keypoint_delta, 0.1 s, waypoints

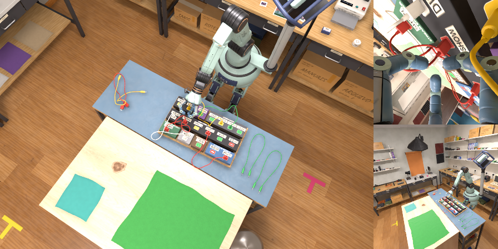R 30 1518 684, -35 68 -64, 93 29 -20, 24, tips 0 -20 133, 17 10 133, -18 10 133. Base. Camera 1626, 2 92 38, 100 -2 0

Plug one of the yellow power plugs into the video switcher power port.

R514454522496499501505501500t500500500i500500500m500500500 B500500500
